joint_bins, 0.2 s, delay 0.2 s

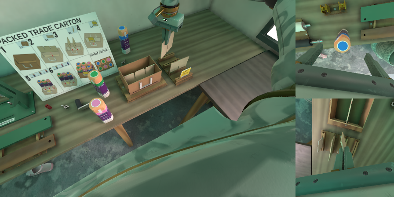R joints 104 51 -108 85 -113 96 -114, 522 -344 203, -2 -2 -100, 88 47 -3, 2. L joints 66 78 -58 68 119 -111 3, 414 631 207, 0 0 -100, -35 -94 0, 110. Torso joints 366. Base. Camera 114 -31 584, 42 -23 -88, -48 -88 0

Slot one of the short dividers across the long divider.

131 118 126 141 131 125 79 0 128 128 128 128 128 128 128 255 128 128 128 128
